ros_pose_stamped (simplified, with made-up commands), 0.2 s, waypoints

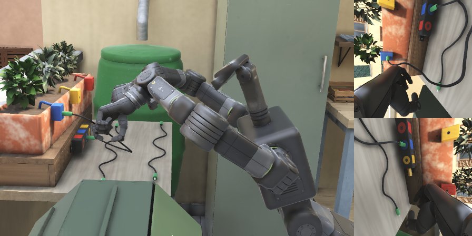R 631 -248 90, 18 -62 -77, 95 31 -2, 14, tips 17 27 107, 17 67 108, 7 43 74, -10 40 66, -22 39 60. L 619 190 123, 15 63 -76, -96 28 4, 14, tips 17 -27 107, 17 -67 108, 6 -44 74, -10 -40 66, -21 -39 59. Base. Camera 425 1451 600, -1 -95 -30, -100 0 4
right_pose: {position: {x: 0.6305, y: -0.2482, z: 0.0898}, orientation: {x: 0.547, y: 0.764, z: -0.210, w: 0.270}}
right_gripper: {position: 0.0136}
right_thumb: {thumb_x: 0.0171, thumb_y: 0.0268, thumb_z: 0.1066}
right_index: {index_x: 0.0171, index_y: 0.0673, index_z: 0.1082}
right_middle: {middle_x: 0.0065, middle_y: 0.0434, middle_z: 0.0737}
right_ring: {ring_x: -0.0097, ring_y: 0.0405, ring_z: 0.0659}
right_little: {little_x: -0.0215, little_y: 0.0390, little_z: 0.0596}
left_pose: {position: {x: 0.6191, y: 0.1901, z: 0.1229}, orientation: {x: -0.560, y: 0.754, z: 0.222, w: 0.264}}
left_gripper: {position: 0.0138}
left_thumb: {thumb_x: 0.0173, thumb_y: -0.0266, thumb_z: 0.1065}
left_index: {index_x: 0.0172, index_y: -0.0672, index_z: 0.1078}
left_middle: {middle_x: 0.0065, middle_y: -0.0436, middle_z: 0.0742}
left_ring: {ring_x: -0.0099, ring_y: -0.0401, ring_z: 0.0661}
left_little: {little_x: -0.0210, little_y: -0.0394, little_z: 0.0594}
base: {forward: 0.0000, left: 0.0000, turn_left: 0.000}

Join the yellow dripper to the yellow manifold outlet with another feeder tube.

right_pose: {position: {x: 0.6358, y: -0.2792, z: 0.0654}, orientation: {x: 0.619, y: 0.706, z: -0.230, w: 0.256}}
right_gripper: {position: 0.0141}
right_thumb: {thumb_x: 0.0171, thumb_y: 0.0267, thumb_z: 0.1066}
right_index: {index_x: 0.0168, index_y: 0.0671, index_z: 0.1082}
right_middle: {middle_x: 0.0065, middle_y: 0.0434, middle_z: 0.0739}
right_ring: {ring_x: -0.0097, ring_y: 0.0405, ring_z: 0.0660}
right_little: {little_x: -0.0214, little_y: 0.0391, little_z: 0.0601}
left_pose: {position: {x: 0.6176, y: 0.1970, z: 0.0767}, orientation: {x: -0.642, y: 0.685, z: 0.239, w: 0.248}}
left_gripper: {position: 0.0141}
left_thumb: {thumb_x: 0.0175, thumb_y: -0.0259, thumb_z: 0.1070}
left_index: {index_x: 0.0165, index_y: -0.0674, index_z: 0.1077}
left_middle: {middle_x: 0.0065, middle_y: -0.0431, middle_z: 0.0742}
left_little: {little_x: -0.0207, little_y: -0.0394, little_z: 0.0594}
